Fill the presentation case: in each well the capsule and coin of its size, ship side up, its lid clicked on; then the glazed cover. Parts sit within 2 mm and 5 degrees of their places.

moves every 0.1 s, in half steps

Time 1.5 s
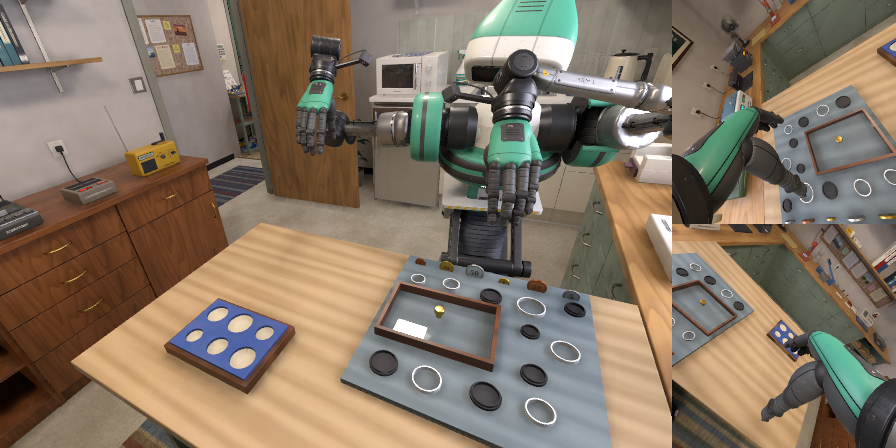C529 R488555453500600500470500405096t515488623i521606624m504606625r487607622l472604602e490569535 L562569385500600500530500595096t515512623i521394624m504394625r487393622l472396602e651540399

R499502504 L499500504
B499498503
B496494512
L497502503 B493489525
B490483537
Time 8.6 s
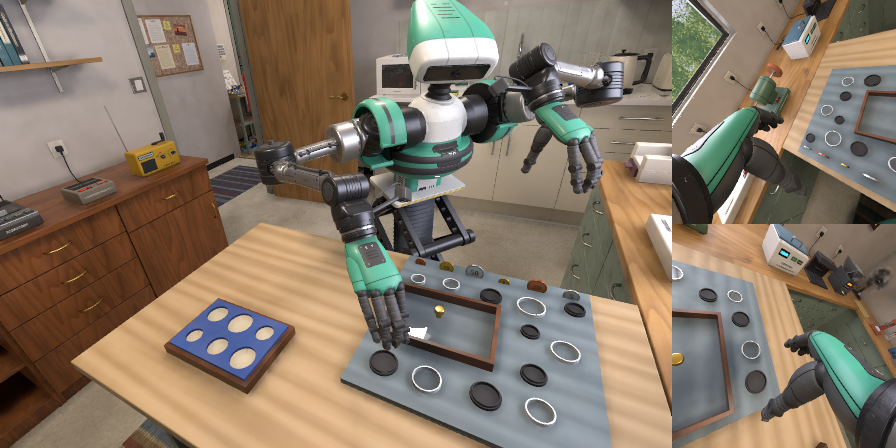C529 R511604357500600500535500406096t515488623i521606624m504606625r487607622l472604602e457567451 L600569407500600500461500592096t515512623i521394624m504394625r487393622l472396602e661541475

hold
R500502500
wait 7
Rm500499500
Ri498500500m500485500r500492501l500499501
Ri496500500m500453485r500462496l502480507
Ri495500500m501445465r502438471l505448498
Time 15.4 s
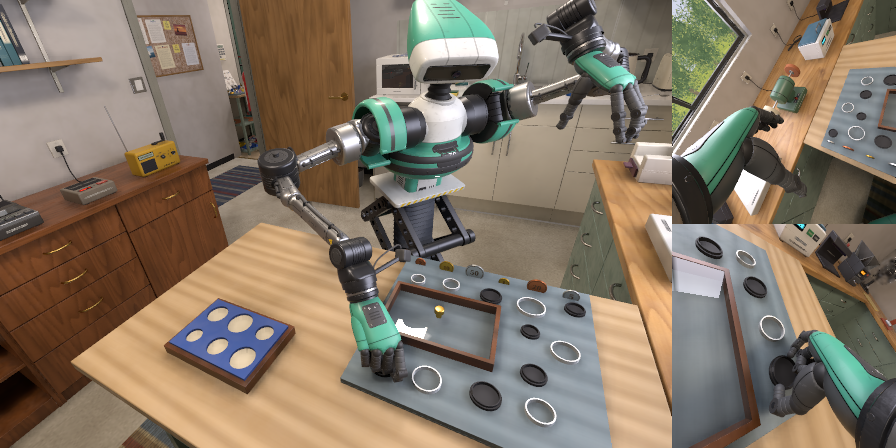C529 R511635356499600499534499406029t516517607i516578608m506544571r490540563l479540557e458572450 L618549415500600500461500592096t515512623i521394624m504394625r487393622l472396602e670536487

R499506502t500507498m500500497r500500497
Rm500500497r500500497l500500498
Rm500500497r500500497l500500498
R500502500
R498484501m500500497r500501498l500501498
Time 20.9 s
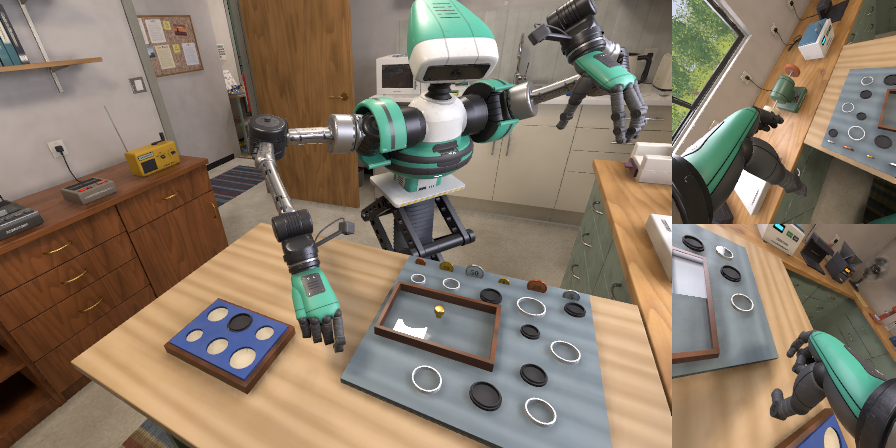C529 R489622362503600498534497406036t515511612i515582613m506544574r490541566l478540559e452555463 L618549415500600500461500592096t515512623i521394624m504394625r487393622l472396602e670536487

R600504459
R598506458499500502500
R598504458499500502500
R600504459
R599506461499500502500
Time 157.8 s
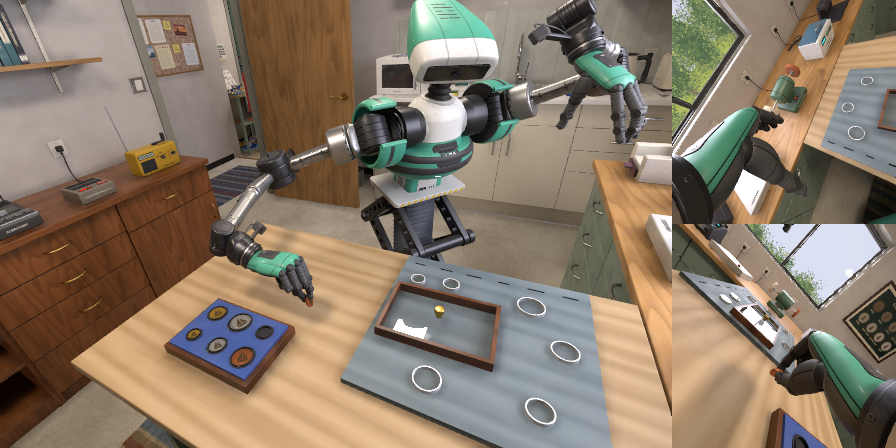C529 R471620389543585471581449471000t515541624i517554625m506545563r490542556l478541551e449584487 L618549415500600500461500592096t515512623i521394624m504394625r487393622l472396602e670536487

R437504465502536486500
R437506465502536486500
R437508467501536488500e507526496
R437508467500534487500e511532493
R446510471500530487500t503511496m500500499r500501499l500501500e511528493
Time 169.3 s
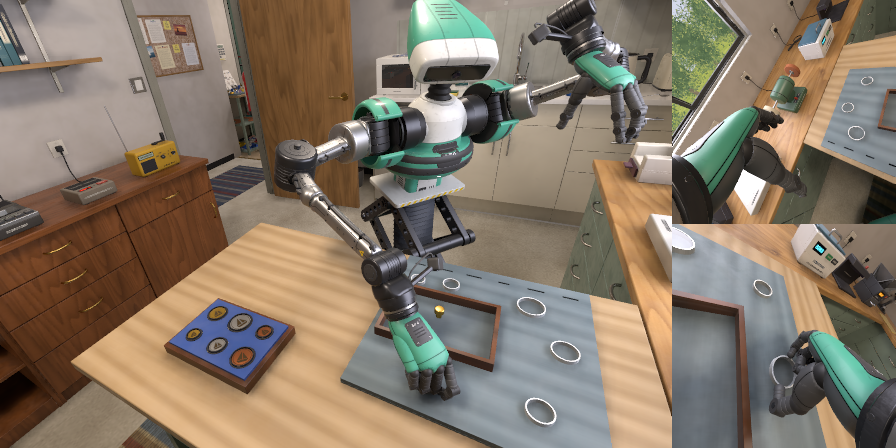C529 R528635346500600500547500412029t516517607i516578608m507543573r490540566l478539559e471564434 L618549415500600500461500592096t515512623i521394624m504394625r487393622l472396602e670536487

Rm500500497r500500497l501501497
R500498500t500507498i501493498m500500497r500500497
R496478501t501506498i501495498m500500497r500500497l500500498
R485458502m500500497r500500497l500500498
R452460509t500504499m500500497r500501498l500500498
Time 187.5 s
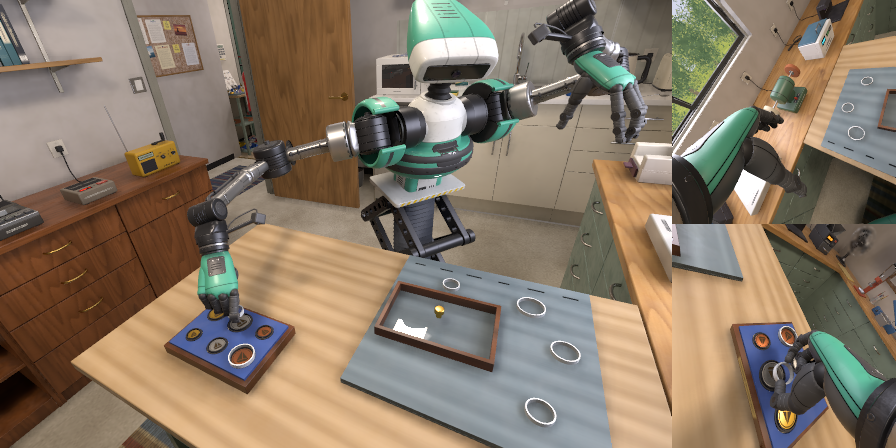C529 R433624384501600500526500403018t517523607i517568608m507545563r490542556l478542551e447576486 L618549415500600500461500592096t515512623i521394624m504394625r487393622l472396602e670535487

R410512471499504502500r499502499
R422514475499504502500
R439516480499504502500
R456516485499504502500
R477510493
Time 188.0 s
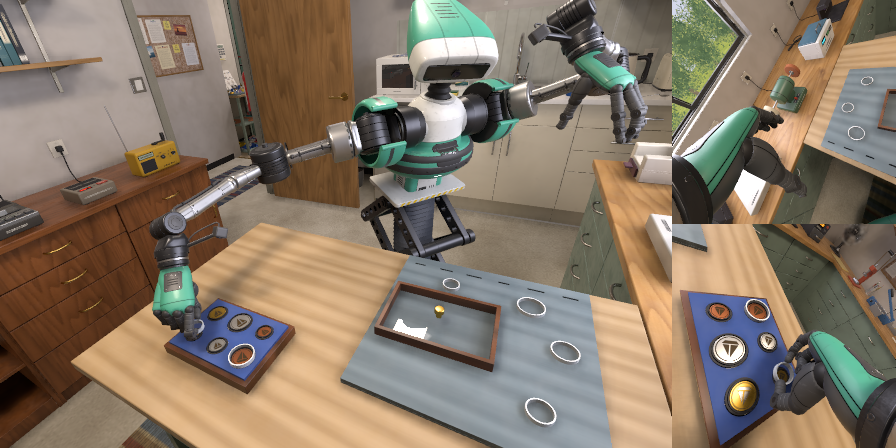C529 R414628378501600500523500403018t517523607i517568608m507545563r490543556l478542551e449573471 L618549415500600500461500592096t515512623i521394624m504394625r487393622l472396602e671535487

R492504498
hold
R500502500499500502500
hold
hold
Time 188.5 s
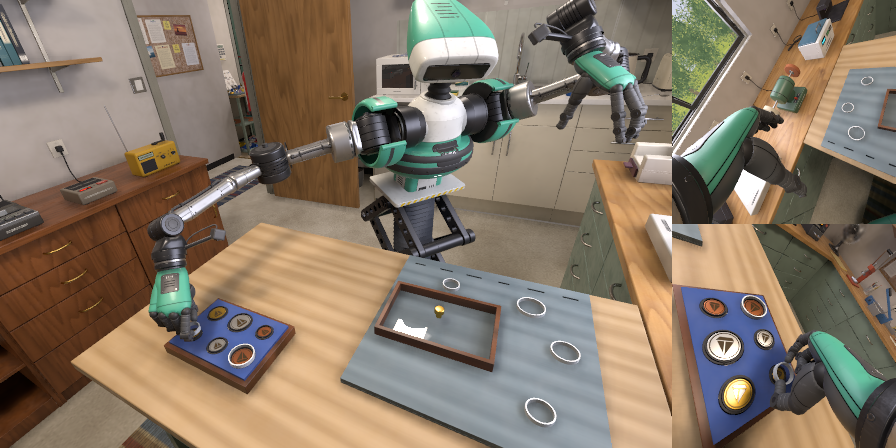C529 R413628377500600500522500403018t517523607i517568608m507545563r490543556l478542551e449573471 L618549415500600500461500592096t515512623i521394624m504394625r487393622l472396602e670535487

hold
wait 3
R500510500503500497500
R500516500506500495500
R501516498
R501514498
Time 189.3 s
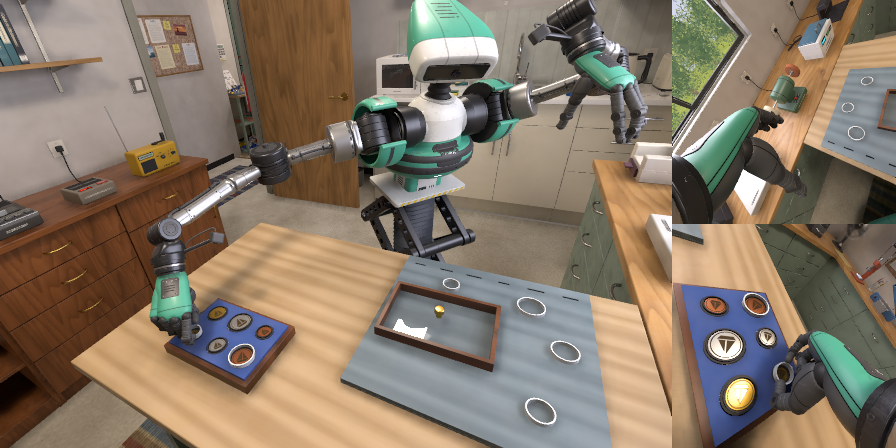C529 R413630377502600502522502403018t517523607i517568608m507545563r490543556l478542551e450573468 L618549415500600500461500592096t515512623i521394624m504394625r487393622l472396602e670535487

R498514501
R498518501
R500518500
R499520502
R498520501
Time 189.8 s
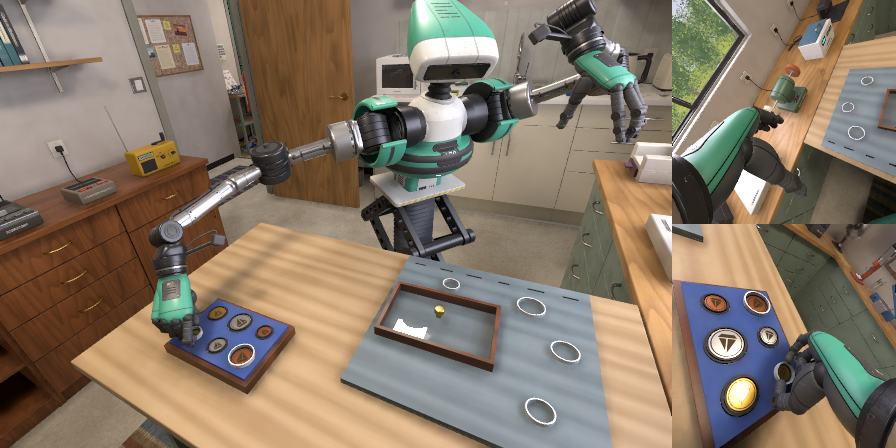C529 R414632377502600502522501403018t517523607i517568608m507545563r490543556l478542551e450573468 L618549415500600500461500592096t515512623i521394624m504394625r487393622l472396602e670535487

R498516501
R498506501
R498496501
R498492499
R500492500
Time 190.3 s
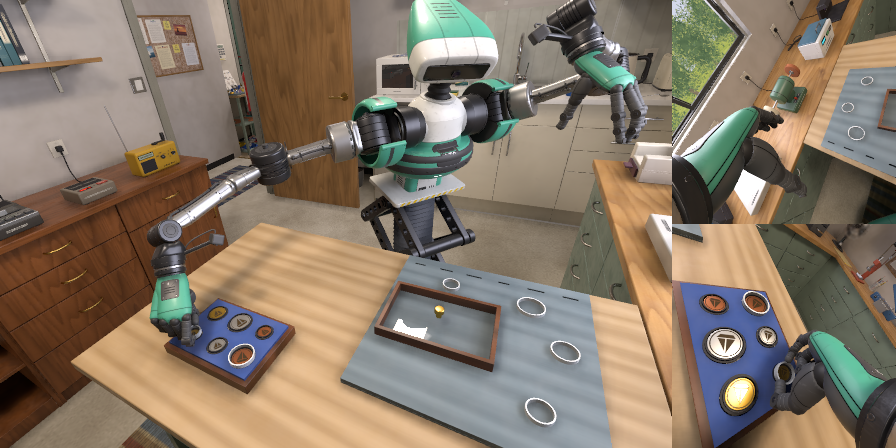C529 R413631377502600502522502403018t517523607i517568608m507545563r490543556l478542551e450573468 L618549415500600500461500592096t515512623i521394624m504394625r487393622l472396602e670535487

R500494500
hold
hold
hold
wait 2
R500504500502500492500
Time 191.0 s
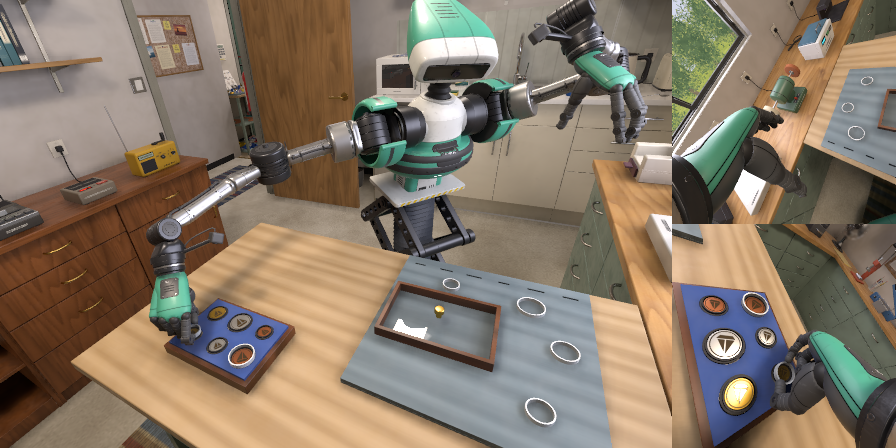C529 R413630377502600502522502403018t517523607i517568608m507545563r490543556l478542551e450572468 L618549415500600500461500592096t515512623i521394624m504394625r487393622l472396602e670535487

R501504498501500488500
R499504498
R498508499
Rt499507497
hold
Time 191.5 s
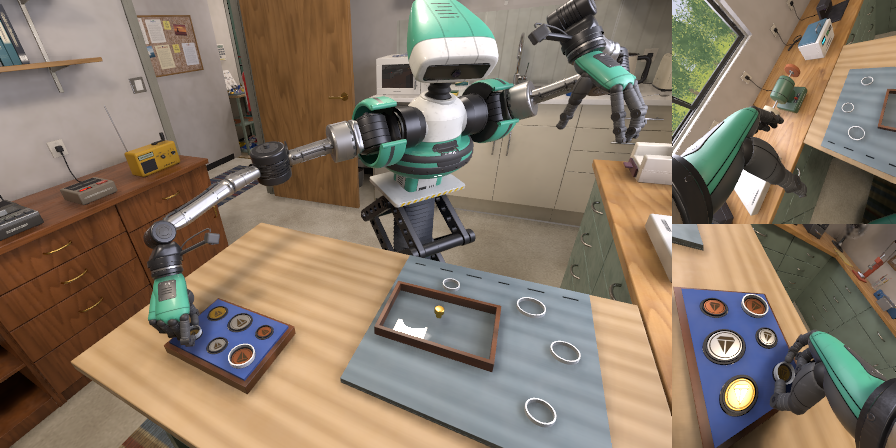C529 R413631377507600503522501403018t517523607i517568608m507545563r490543556l478542551e451572464 L618549415500600500461500592096t515512623i521394624m504394625r487393622l472396602e670535487

hold
R500508500t500503499i501496499
R500510500t501500500i500499500
R500510500501500498500t500499500i500501500
R500504500t500498500i500502500
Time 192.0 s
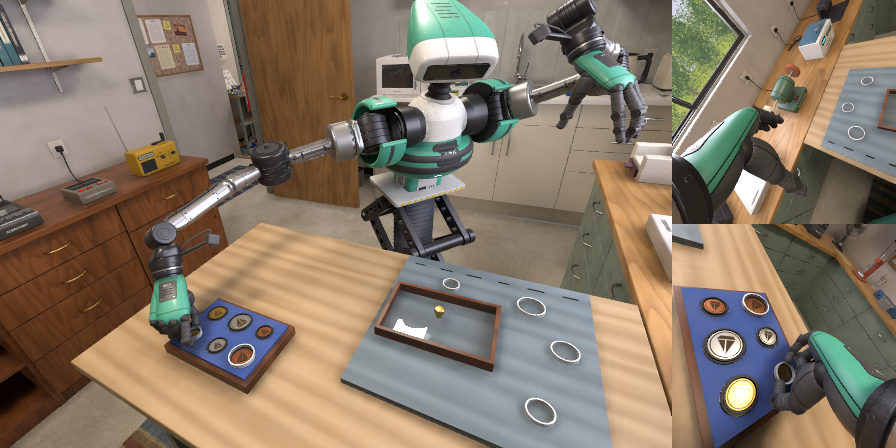C529 R413631377507600503522501403018t518523607i517568608m507545563r490543556l478542551e451571464 L618549415500600500461500592096t515512623i521394624m504394625r487393622l472396602e670535487

R498482499500500500500t499497500i499503500
R506460500t499496500i499503500
R535458508500494500500t499492502i499509500m500499504r500498504l501498502
R566468516500486500500t498492505i498511505m500500506r500499503l501498503e487520559
R587482522498482501500t499494504m500500506r500498507l501498506e486524567
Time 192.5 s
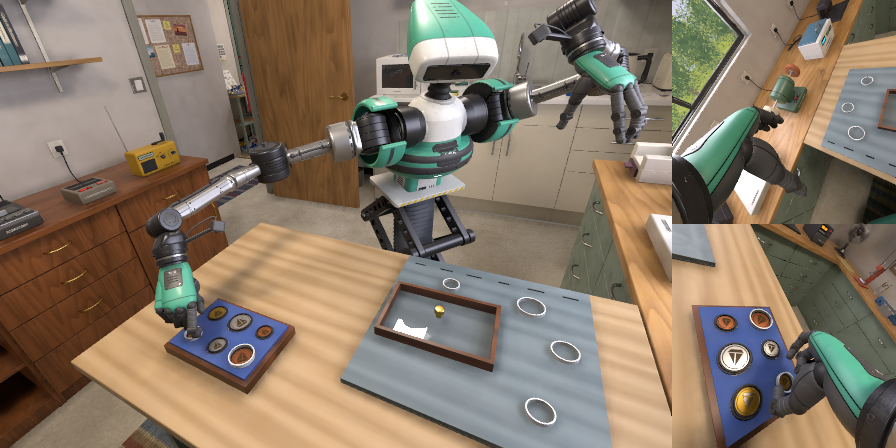C529 R420624379507600503527501404032t516514610i516578610m507544567r490542559l479540553e449573472 L618549415500600500461500592096t515512623i521394624m504394625r487393622l472396602e670535487

R601492524498478499500m500500506r500500504e492524562
R607500526498478499500m500499505r500500504
R609502526498478499500r500500502l500500502
R609502528501478498500r500500502l500500502
R609502528501476498500e500508527
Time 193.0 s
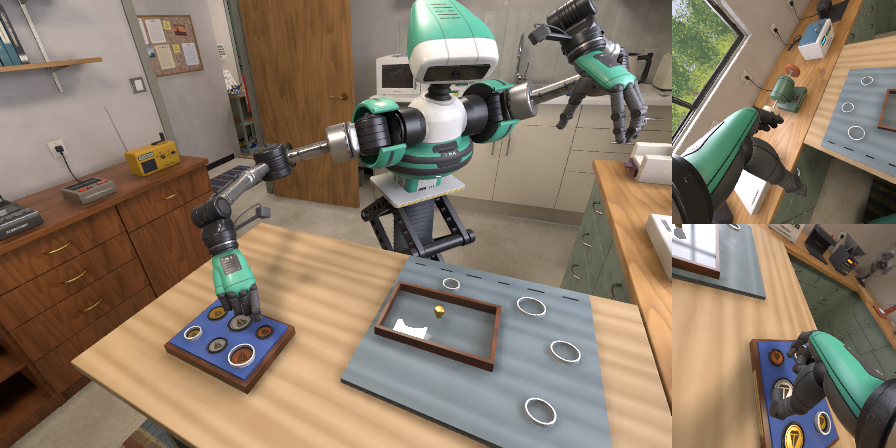C529 R448622385505600502545500411036t516512612i515582613m507544573r490541564l478539559e447577486 L618549415500600500461500592096t515512623i521394624m504394625r487393622l472396602e670536487

R609504526501476498500m500500501r500499501e501510523
R609504526499478498500e501508517
R607506526500478500500r500499501
R607504526500478500500
R609504526501478498500
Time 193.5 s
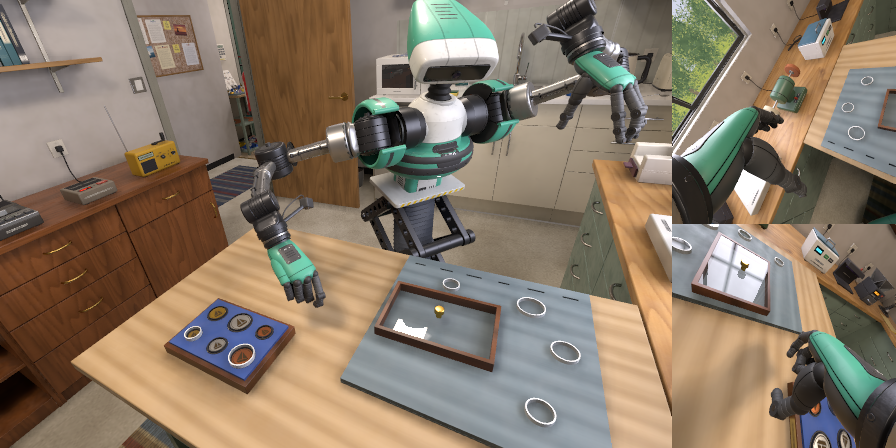C529 R476623392503600502562500422036t516512612i515582613m507544574r490540566l478539559e447578491 L618549415500600500461500592096t515512623i521394624m504394625r487393622l472396602e670536487

R607506527499478498500e500498492
R607506527498478499500e501504490
R607504527498478499500
R607502527500478500500
R605506527500478500500
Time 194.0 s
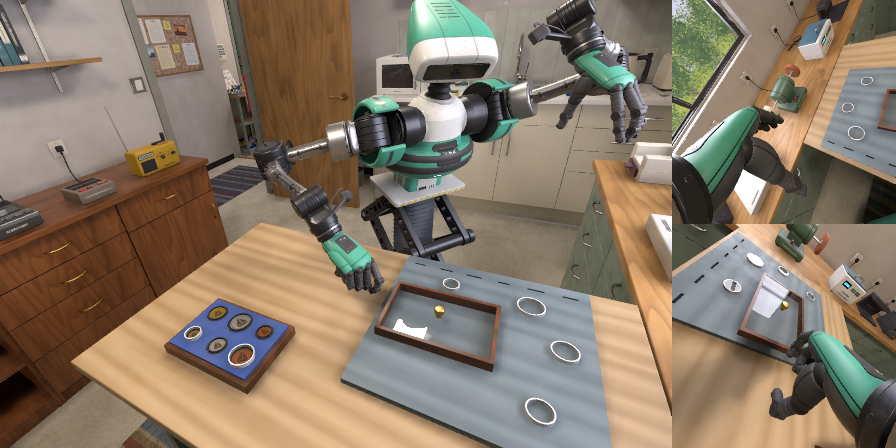C529 R505623398502600502577500436036t516512612i515582613m507544574r490540566l478539559e447576486 L618549415500600500461500592096t515512623i521394624m504394625r487393622l472396602e670535487

R605506525498478499500e503490455
R605506527498478499500e505488449
R605506527498478499500e511484436
R605506527498478499500e515478427
R605508527500478500500e519476420
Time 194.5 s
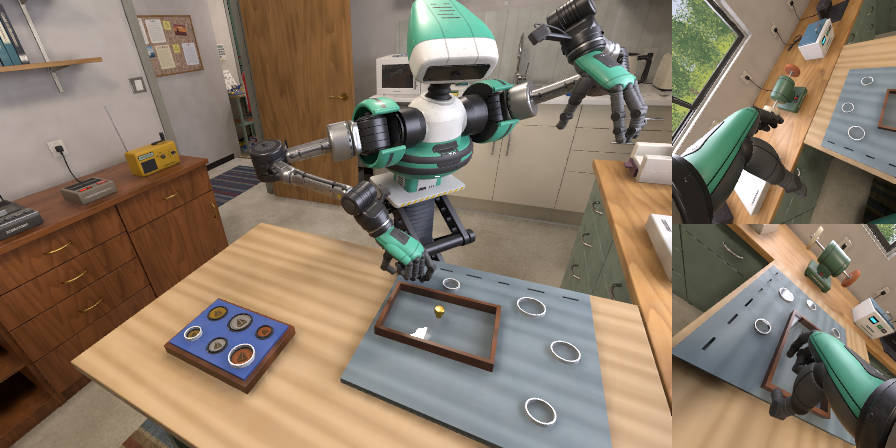C529 R533625405500600501588500453036t516512612i515582613m507544574r490540566l478539559e449572471 L618549415500600500461500592096t515512623i521394624m504394625r487393622l472396602e670536487

R605508527500480500500
R595510526498482499500
R583510523498482499500
R564512517499486498500
R543512511501490498500
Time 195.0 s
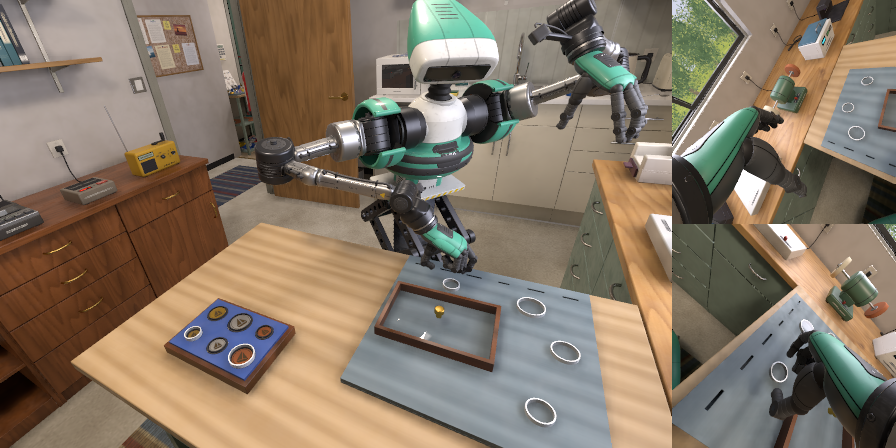C529 R556627410500600500595500468036t516512612i515582613m507544574r490540566l478539559e457565450 L618549415500600500461500592096t515512623i521394624m504394625r487393622l472396602e670536487

R523510507
R510506503
R502502501498500499500
hold
hold
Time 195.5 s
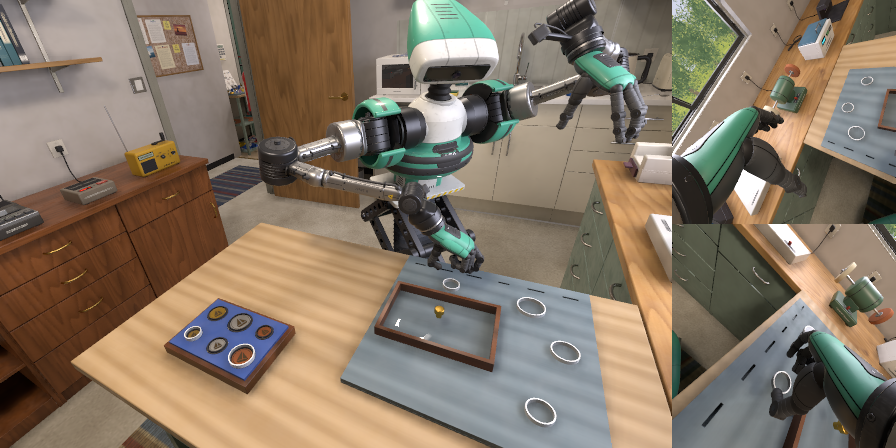C529 R560628411500600500596500470036t516512612i515582613m507544574r490540566l478539559e459564447 L618549415500600500461500592096t515512623i521394624m504394625r487393622l472396602e670536487

hold
R497496491
R492492483
R491500481
R492508485
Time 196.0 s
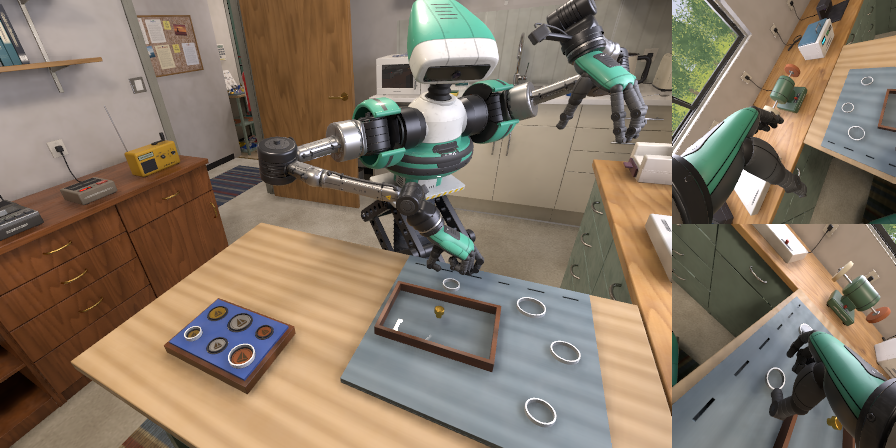C529 R558627409500600500595500470036t516512612i515582613m507544574r490540566l478539559e459564448 L618549415500600500461500592096t515512623i521394624m504394625r487393622l472396602e670536487

R495510490
hold
hold
R500502500
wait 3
R499522502
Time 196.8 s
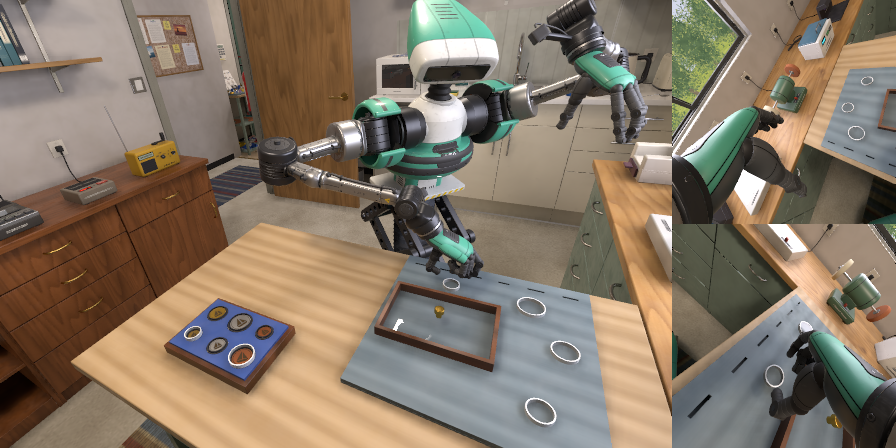C529 R558628407500600500596500470036t516512612i515582613m507544574r490540566l478539559e459565447 L618549415500600500461500592096t515512623i521394624m504394625r487393622l472396602e670536487

R499540502
R499542502e507496490
R500532500e506496493
R500516500
hold
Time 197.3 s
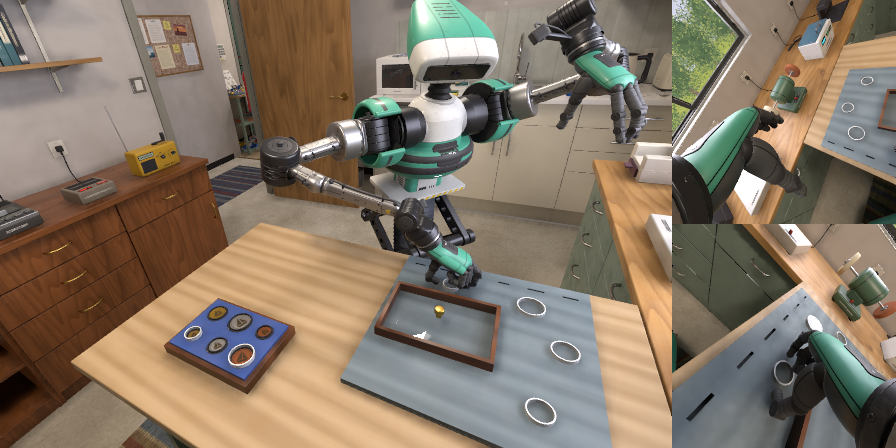C529 R558635407500600500595500470036t516512612i515582613m507544574r490540566l478539559e460564446 L618549415500600500461500592096t515512623i521394624m504394625r487393622l472396602e670535487

R499506502t499500500
hold
Rt500503496i501497496
R499502502t501505495i502495495
R500500500t501505496i501495496
Rt501505498i501496498
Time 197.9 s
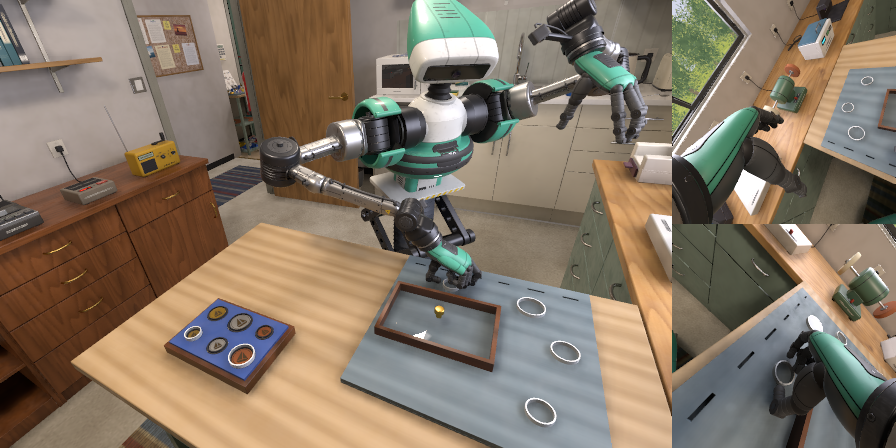C529 R558636407500600500595500470030t516516607i516578608m507544574r490540566l478539559e460565446 L618549415500600500461500592096t515512623i521394624m504394625r487393622l472396602e670535487

R500502500t500505499i500496499
Rt501505500i501495500
Ri501495500
Ri501495500
Rt500501500i500495500
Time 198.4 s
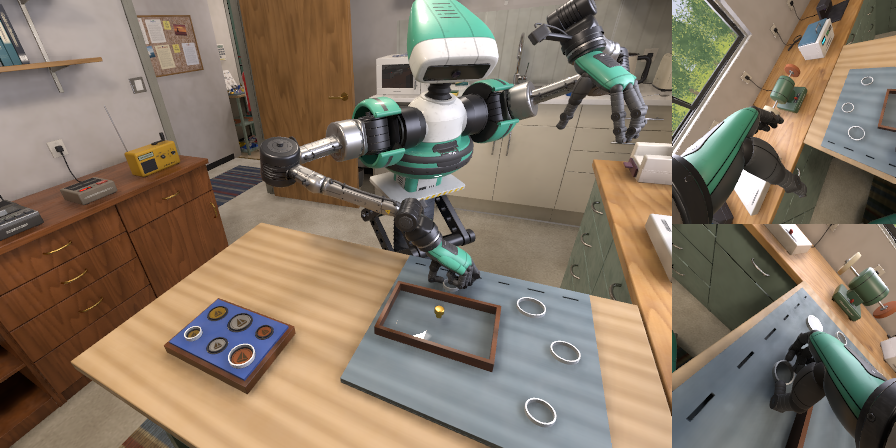C529 R558636407500600500595500470020t517522607i517571607m507544574r490540566l478539559e460565446 L618549415500600500461500592096t515512623i521394624m504394625r487393622l472396602e670535487

Rt500499499i500499499
Rt500502499i500497499m500500498r500500498l500500498
Rt500505498i501496498m500500497r500500497l501500497
R500498500m500500497
R500478500i501495499m500500497r500500497l501501497
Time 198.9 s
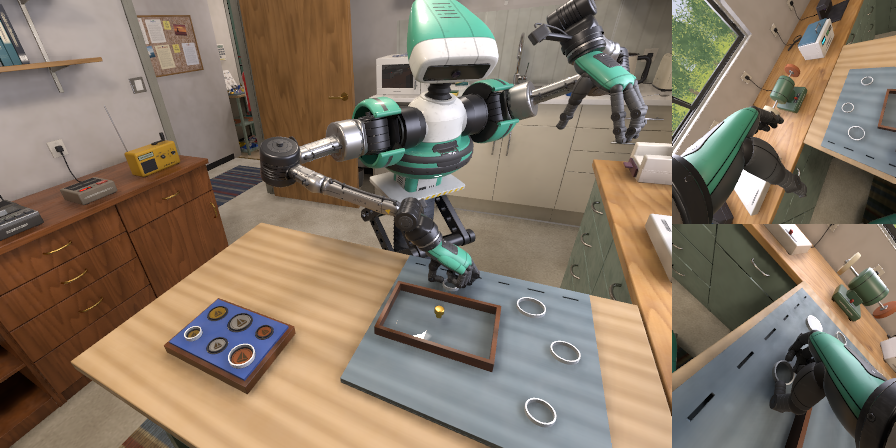C529 R558635407500600500595500470020t517522607i517570608m507544571r490540563l479539557e460565446 L618549415500600500461500592096t515512623i521394624m504394625r487393622l472396602e670535487

R496458499t499502499i500496499m500500497r500500497
R479448494m500500497l500500498
R456452487m500500497r500501498l500501498
R428470476t500502499i501495499l500501499
R407490470t500503499i501494498m500500498l500501499
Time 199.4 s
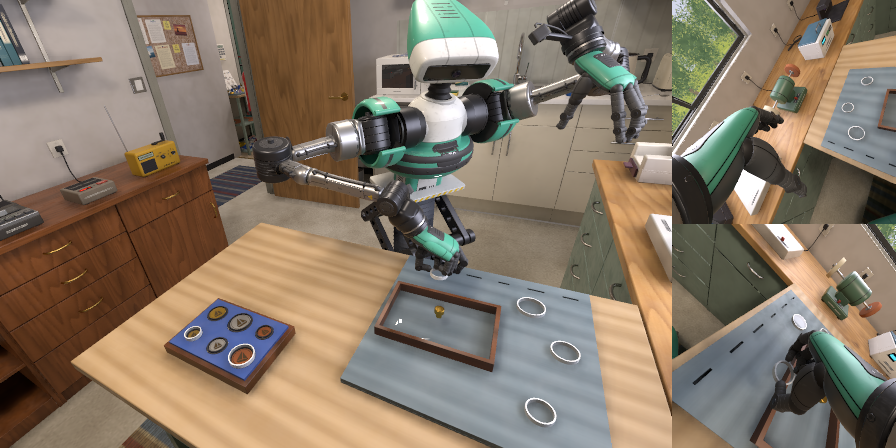C529 R546624404500600500596500470020t517522607i517571608m507544567r490541560l479541554e455566455 L618549415500600500461500592096t515512623i521394624m504394625r487393622l472396602e670535487

R397500467m500501498r500501498e473524563
R396502469t500504499i501493498m500501498l500501498e479526556
R398502470t500505498i501493497m500501498r500501498e483520549
R399504468t500506498i501492497m500500498r500501498e488516540
R397504467l500500499e494514527
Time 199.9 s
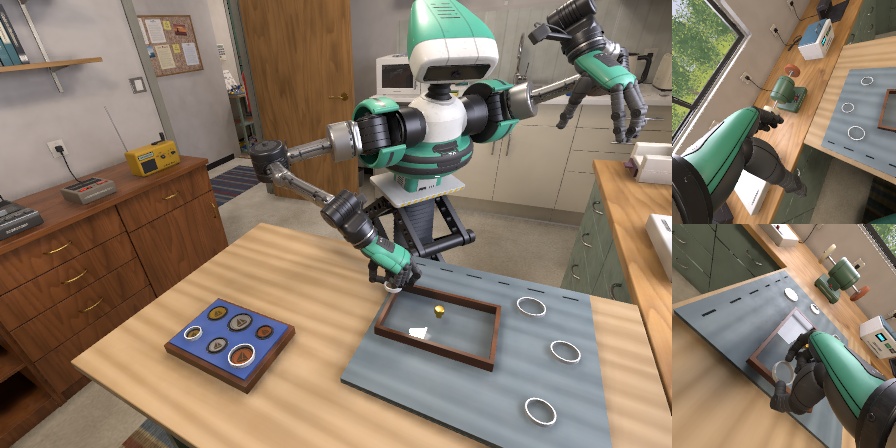C529 R521623397501600500596499471021t517522607i517570608m507545564r490542557l478542552e449572469 L618549415500600500461500592096t515512623i521394624m504394625r487393622l472396602e670535487

R396504469501500502500r500501499e496512522
R397502467
R397504467
R396506469
R398506470t500505498i501493498
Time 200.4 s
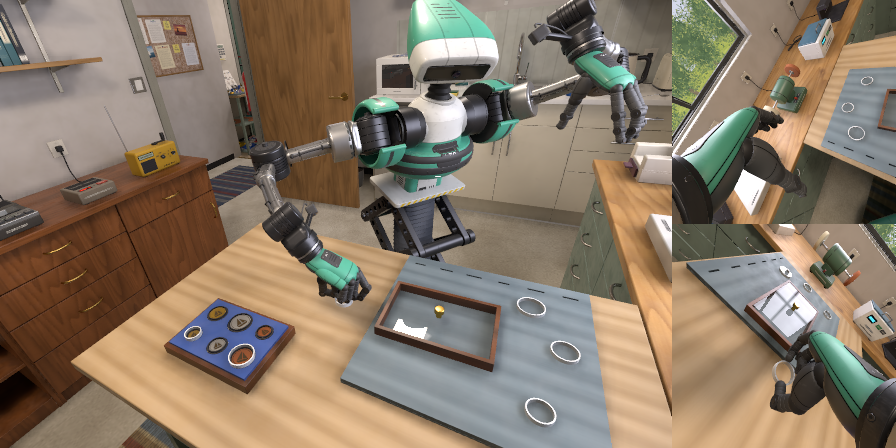C529 R491624388501600500596499471021t517522607i517570608m507545563r490543556l478542551e448573473 L618549415500600500461500592096t515512623i521394624m504394625r487393622l472396602e670536487

R399506468t500506498i501492497e505500485
R399506468
R396506469
R398510470
R408510473
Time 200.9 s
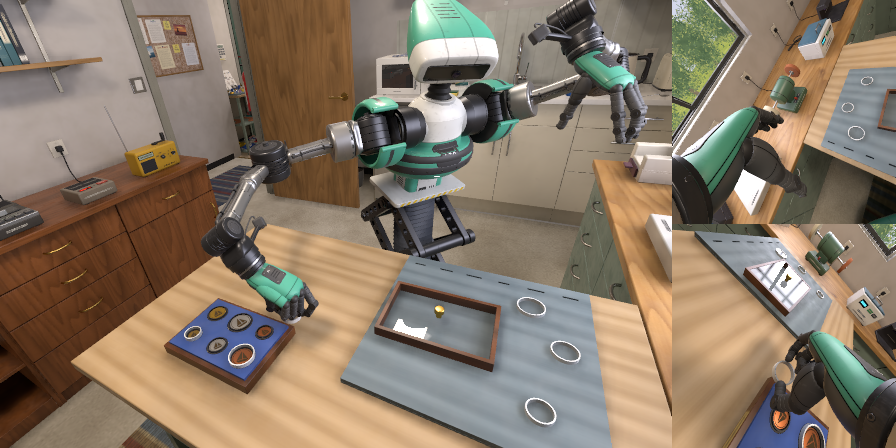C529 R464625380502600500596499471021t516522607i517570608m507545563r490543556l478542551e450571466 L618549415500600500461500592096t515512623i521394624m504394625r487393622l472396602e670536487

R419512476501500504500
R437512481
R455514484
R475510493t500505498i501493498
Rt500503498i501495498
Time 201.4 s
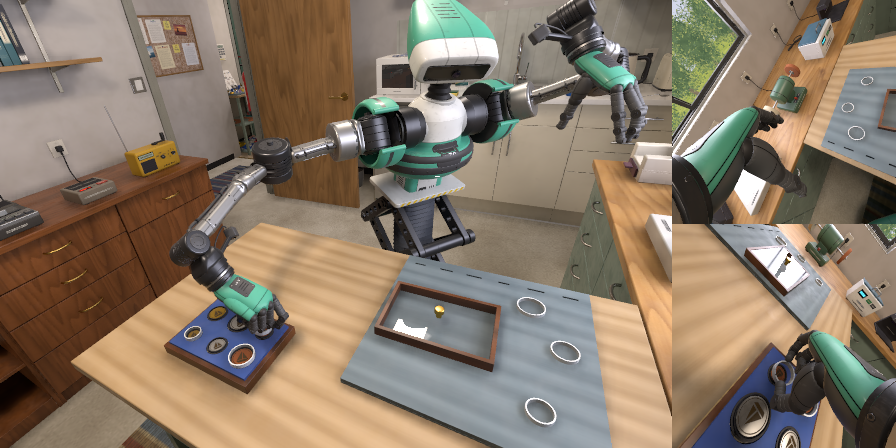C529 R451628376500600500596500471021t517522607i517570608m507545563r490543556l478542551e454567456 L618549415500600500461500592096t515512623i521394624m504394625r487393622l472396602e670536487

R500502500t500502499i501496499m500500501r500500501l501500501
Rm500500502r500499502l501499502
Rm500500503
Ri500496498r500499502l500499502
hold
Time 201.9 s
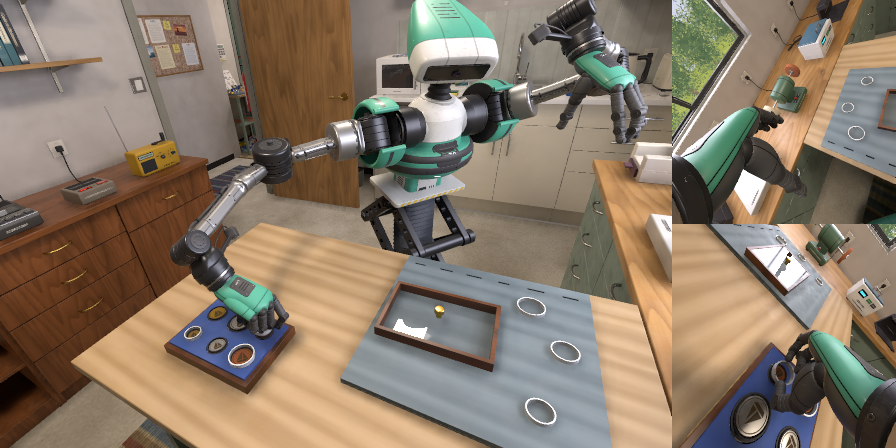C529 R451628376500600500596500471021t517522607i517570608m507545566r490542559l478540553e454567456 L618549415500600500461500592096t515512623i521394624m504394625r487393622l472396602e670536487

hold
hold
R500510500503500497500
R500516500504500495500
R501518498503500497500
